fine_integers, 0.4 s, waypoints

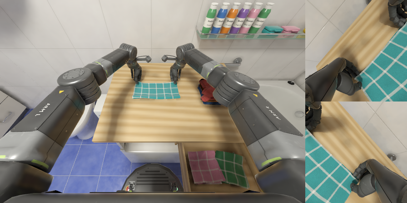R 659 -143 849, -34 -6 -94, 93 16 -34, 20, tips 15 29 124, 21 65 125, 4 65 125, -12 64 122, -28 67 109. L 661 101 847, -33 8 -94, -92 20 34, 20, tips 15 -29 124, 21 -64 126, 4 -64 125, -12 -65 121, -27 -67 110. Base. Head 0 50. Camera 95 0 1364, 60 0 -80, 0 -100 0
65867,-14283,84884,-18627,-22096,3922,2044,1515,2921,12402,2054,6456,12505,391,6472,12508,-1206,6450,12204,-2787,6690,10919,66086,10055,84729,18182,-22617,-4002,2029,1494,-2897,12432,2093,-6421,12551,376,-6432,12536,-1223,-6457,12111,-2723,-6653,10962,0,0,0,-8,8709

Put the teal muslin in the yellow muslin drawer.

67324,-14278,86643,-18870,-22617,3066,2030,1512,2933,12401,2054,6449,12506,373,6534,12505,-1203,6457,12201,-2841,6613,10970,67404,10670,86519,18429,-23032,-3141,2039,1498,-2855,12491,2095,-6412,12552,375,-6449,12543,-1221,-6464,12108,-2718,-6672,10964,0,-2,-1,-9,8713
